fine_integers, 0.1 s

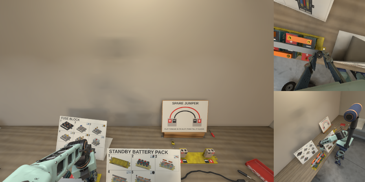R 256 394 117, 0 0 -100, 46 -89 0, 25. Base. Camera 12 135 798, 90 0 -44, 0 -100 0
25649,39384,11665,-30490,-7399,5,2463,0,0,0

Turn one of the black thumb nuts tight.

25549,39388,11670,-30470,-7394,138,3483,1,1,0
